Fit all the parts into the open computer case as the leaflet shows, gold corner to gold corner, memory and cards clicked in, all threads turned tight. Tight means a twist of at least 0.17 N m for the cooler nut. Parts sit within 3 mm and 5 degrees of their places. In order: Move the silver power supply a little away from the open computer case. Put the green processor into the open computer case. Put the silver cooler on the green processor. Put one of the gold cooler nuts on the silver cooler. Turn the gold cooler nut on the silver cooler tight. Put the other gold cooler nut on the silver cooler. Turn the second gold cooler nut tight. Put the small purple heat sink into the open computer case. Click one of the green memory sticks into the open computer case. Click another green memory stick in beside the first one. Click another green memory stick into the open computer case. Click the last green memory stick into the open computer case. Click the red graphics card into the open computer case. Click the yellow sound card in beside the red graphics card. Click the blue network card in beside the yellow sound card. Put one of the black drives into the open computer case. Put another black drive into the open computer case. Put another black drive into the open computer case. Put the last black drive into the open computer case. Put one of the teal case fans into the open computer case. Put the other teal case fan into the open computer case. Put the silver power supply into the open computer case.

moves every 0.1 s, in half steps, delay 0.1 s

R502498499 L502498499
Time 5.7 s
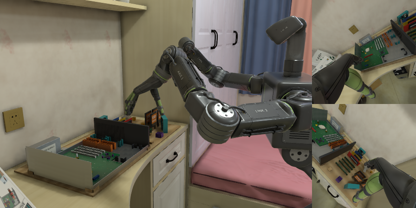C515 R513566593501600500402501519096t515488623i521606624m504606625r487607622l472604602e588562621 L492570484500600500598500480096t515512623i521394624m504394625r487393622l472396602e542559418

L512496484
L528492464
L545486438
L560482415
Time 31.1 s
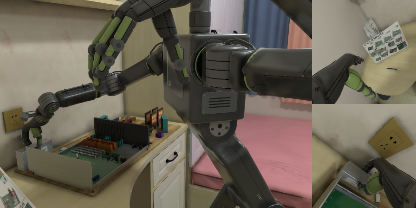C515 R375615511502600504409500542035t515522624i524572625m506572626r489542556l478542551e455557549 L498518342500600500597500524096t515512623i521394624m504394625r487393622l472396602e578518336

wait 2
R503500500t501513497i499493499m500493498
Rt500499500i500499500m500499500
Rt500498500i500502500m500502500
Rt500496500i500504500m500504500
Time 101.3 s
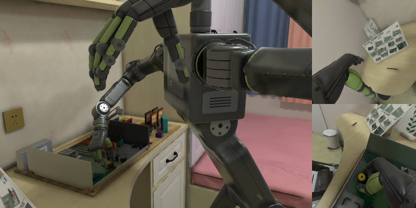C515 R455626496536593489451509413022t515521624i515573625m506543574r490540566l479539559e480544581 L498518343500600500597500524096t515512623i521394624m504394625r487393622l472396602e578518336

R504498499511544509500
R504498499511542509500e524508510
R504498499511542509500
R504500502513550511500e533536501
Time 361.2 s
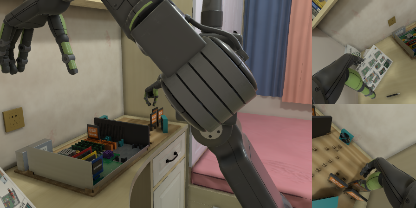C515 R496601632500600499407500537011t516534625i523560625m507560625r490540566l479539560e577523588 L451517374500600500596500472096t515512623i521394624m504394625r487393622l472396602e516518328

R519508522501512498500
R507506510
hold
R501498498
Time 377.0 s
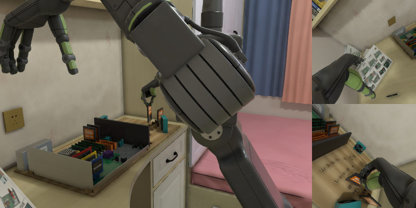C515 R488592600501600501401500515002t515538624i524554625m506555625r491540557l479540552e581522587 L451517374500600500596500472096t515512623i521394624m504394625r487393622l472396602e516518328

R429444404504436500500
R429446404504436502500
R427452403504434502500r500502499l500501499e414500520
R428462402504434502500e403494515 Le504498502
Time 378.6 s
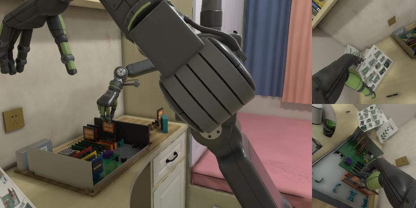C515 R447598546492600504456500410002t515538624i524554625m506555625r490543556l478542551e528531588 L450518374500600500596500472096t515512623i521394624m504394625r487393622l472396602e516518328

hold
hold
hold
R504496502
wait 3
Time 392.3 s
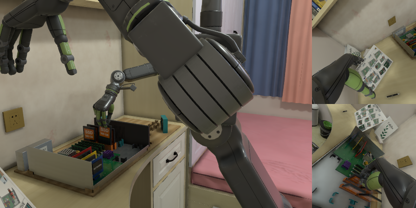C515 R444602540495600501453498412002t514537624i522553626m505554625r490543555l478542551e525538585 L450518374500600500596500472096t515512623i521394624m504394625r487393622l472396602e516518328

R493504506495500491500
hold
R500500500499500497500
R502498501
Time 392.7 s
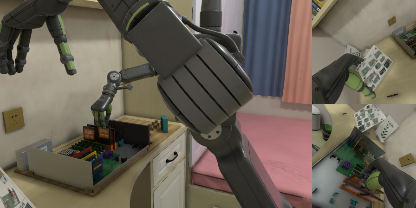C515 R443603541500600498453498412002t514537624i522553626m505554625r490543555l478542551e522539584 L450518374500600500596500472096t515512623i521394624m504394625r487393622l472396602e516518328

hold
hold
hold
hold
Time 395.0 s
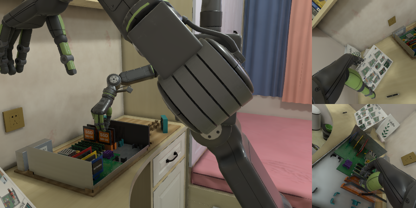C515 R443605541500600498453499412010t515534624i524560626m506559625r490542558l478541552e521540583 L450518374500600500596500472096t515512623i521394624m504394625r487393622l472396602e516518328

hold
R503496499r500499505l501499504
Rr500500502
hold
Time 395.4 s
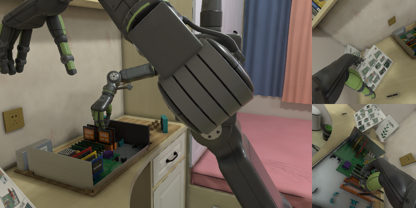C515 R443603541500600498453499412010t515534624i524560626m506559625r490540565l479539558e522539584 L450518374500600500596500472096t515512623i521394624m504394625r487393622l472396602e516518328

R503496503499502502500t500493501i500506500m500507501
R514488513501514503500t500481501i500518500m500519501e525486513
R528480526503528503500t500471500i500529500m500529500e548474524
R545478542503544503500t500466500i500534500m500534500e576470530
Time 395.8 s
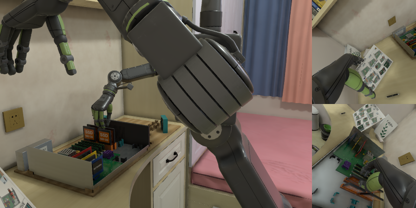C515 R444602542499600498449498414024t515527625i524566626m506567626r490540566l479539559e524538585 L450518374500600500596500472096t515512623i521394624m504394625r487393622l472396602e516518328

R558482552503556503500m500524499e594470529
R564488558505562504500e599470523
R564492558505564502500e596474515
R561494559505564502500e587478506
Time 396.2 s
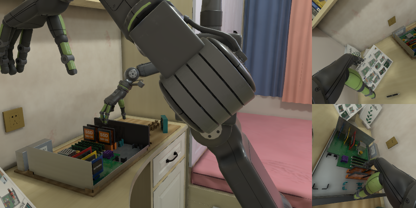C515 R455598553497600503420499440091t515494625i524600626m506600625r490540566l479539559e543531591 L451518374500600500596500472096t515512623i521394624m504394625r487393622l472396602e516518328

R561496559505564502500
R561500559506566501500
R561504559506566501500
R559506560506566501500
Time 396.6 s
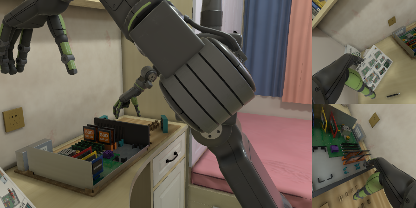C515 R469598566498600509401500485092t515493625i524600626m506601625r490540566l479539559e561527591 L451518374500600500596500472096t515512623i521394624m504394625r487393622l472396602e516518328

R559508560507566499500
R559510560505566498500
R559512560505566498500
R559512560506564496500
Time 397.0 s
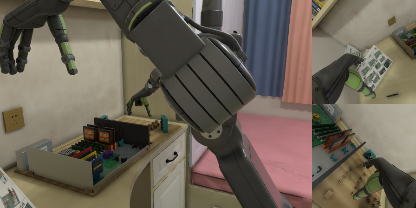C515 R484600581505599513409499540092t515493625i524600626m506601625r490540566l479539559e571524590 L451518374500600500596500472096t515512623i521394624m504394625r487393622l472396602e516518328

R560512562504564495500
R560514562504566495500
R559514560505564494500
R554512555503560493500
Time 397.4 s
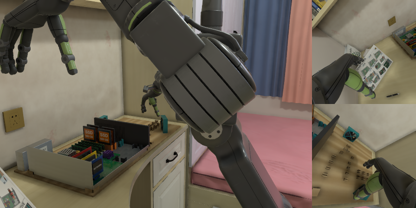C515 R498603594514598512439499579092t515494625i524600626m506601625r490540566l479539559e573523589 L451518374500600500596500472096t515512623i521394624m504394625r487393622l472396602e516518328

R551512552502556495500
R542510543502548496500
R533508535500538496500
R522506523500524496500
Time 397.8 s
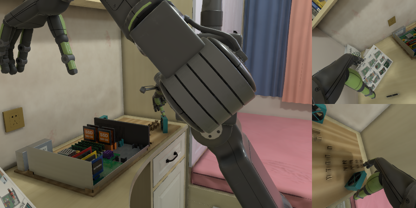C515 R508605604521598507471499596092t515494625i524600626m506601625r490540566l479539559e572524590 L451518374500600500596500472096t515512623i521394624m504394625r487393622l472396602e516518328

R513506515501514498500
R506504507
R502500501500502500500
hold
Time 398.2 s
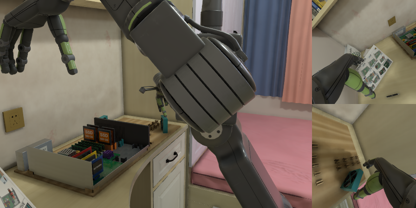C515 R511607607523597504484500599092t515494625i524600626m506601625r490540566l479539559e572524590 L451518374500600500596500472096t515512623i521394624m504394625r487393622l472396602e516518328

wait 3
R498500499
R496500498
R498500499
hold
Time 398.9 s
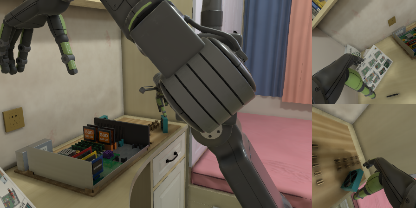C515 R511607607523597504484500599092t515494625i524600626m506601625r490540566l479539559e571524590 L451518374500600500596500472096t515512623i521394624m504394625r487393622l472396602e516518328

hold
R502508501
R504518500
R503526499498500499500
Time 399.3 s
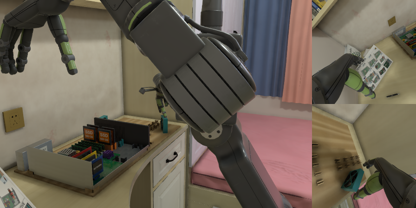C515 R511608607523597504484500599092t515494625i524600626m506601625r490540566l479539559e571524590 L451518374500600500596500472096t515512623i521394624m504394625r487393622l472396602e516518328

R500528500
R500522500
R500514500
R501506498
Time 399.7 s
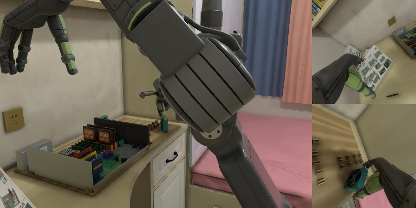C515 R511614607524597503484501599092t515494625i524600626m506601625r490540566l479539559e569526590 L451518374500600500596500472096t515512623i521394624m504394625r487393622l472396602e516518328

hold
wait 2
Rt500503500i500496500m500495500
hold
Rt500503499m500495500
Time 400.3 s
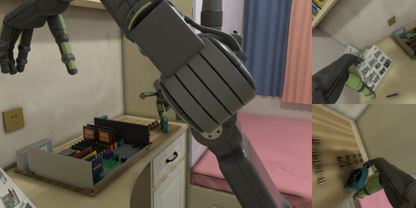C515 R512614607524597503484501599088t515495625i524598626m506598625r490540566l479539559e569526590 L451518374500600500596500472096t515512623i521394624m504394625r487393622l472396602e516518328

Rt500503499i500497499m500495500
Rt500504500i500497500m500495500
Rt500506500i500496500m500495500
Rt500506500i500495500m500495500
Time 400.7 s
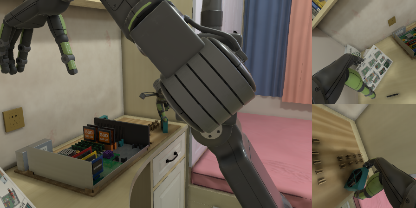C515 R512614607524597503484501599080t515499624i524594625m506593625r490540566l479539559e569526590 L451518374500600500596500472096t515512623i521394624m504394625r487393622l472396602e516518328

Rt500501500m501500500
Rt500506501i500499500m500498500
Rt500516501i499496501m500494500r500500498l500501498
Rt501525500i499492501m499489499r500500497
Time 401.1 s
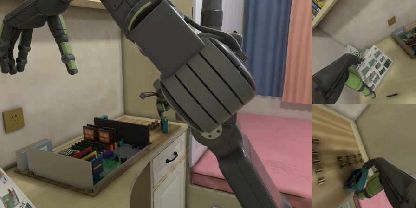C515 R512614607524597503484501599078t515499624i524592625m507592625r490540566l479539559e569526590 L451518374500600500596500472096t515512623i521394624m504394625r487393622l472396602e516518328

Ri499489501m500488499l501500497
Rm500487499r500500497l501500498
R500496500r500500497l501500498
R498482499l500500498
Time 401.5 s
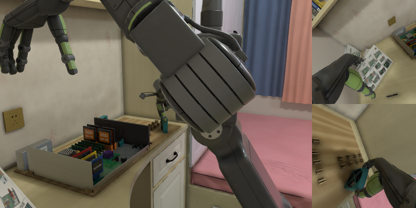C515 R512614607524597503484501599075t515502625i524592626m506592625r490540562l479539556e569526590 L451518374500600500596500472096t515512623i521394624m504394625r487393622l472396602e516518328

R494460495500498500500r500500497l500500498
R475448478500490500500
R445444451500476500500t501523499r500501497l500501498
R421442431501464498500
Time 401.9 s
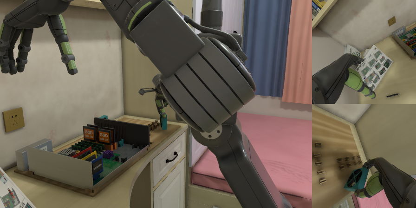C515 R509607605523597504481501598075t515502625i524592626m506592625r491540559l479540554e570525590 L451517374500600500596500472096t515512623i521394624m504394625r487393622l472396602e516518328

R411442425501460498500
R408444423500460500500r499501498l500501499e437508509
R410444422500460500500
R410442422500460500500
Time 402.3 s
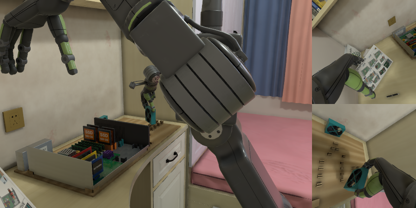C515 R488593587521597512450500587075t515502625i524592626m506592625r490542557l479541552e555528592 L451518374500600500596500472096t515512623i521394624m504394625r487393622l472396602e516518328

R411446420498460499500
R408452421497458501500
R407464420499456502500
R410488422500458500500
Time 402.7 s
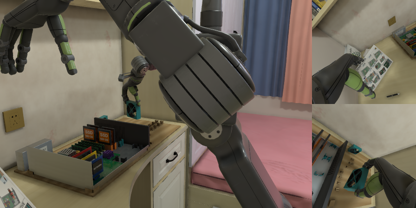C515 R470583572518597517428501570075t515502625i524592626m506592625r490542556l478541552e542529591 L451518374500600500596500472096t515512623i521394624m504394625r487393622l472396602e516518328

R415520426500462500500e417512475
R435550444499470502500
R469568473499484502500
R494566493
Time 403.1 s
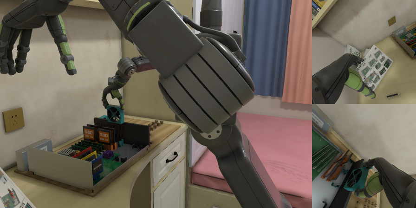C515 R451587556513597521411501546075t515502625i524592626m506592625r490542556l478541552e525532586 L450518373500600500596500472096t515512623i521394624m504394625r487393622l472396602e516518328

R504546502499500502500
R504524502
hold
hold
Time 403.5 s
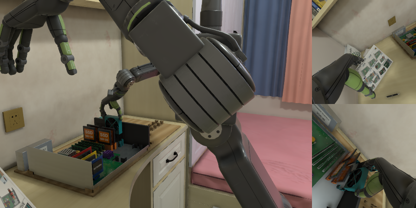C515 R450598555512597521410501544075t515502625i524592626m506592625r490542556l478541552e523537585 L451518374500600500596500472096t515512623i521394624m504394625r487393622l472396602e516518328

hold
Rt500522499i500489500r500501499l500501499
hold
R505498502
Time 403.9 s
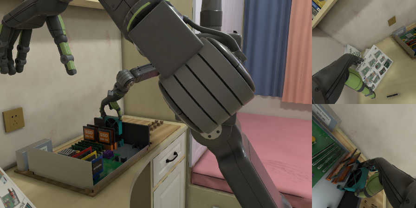C515 R450598555512597521410501545075t515502624i524592626m506592625r490542556l478542551e523537585 L450518374500600500596500472096t515512623i521394624m504394625r487393622l472396602e516518328

hold
hold
hold
R503516503502500501500
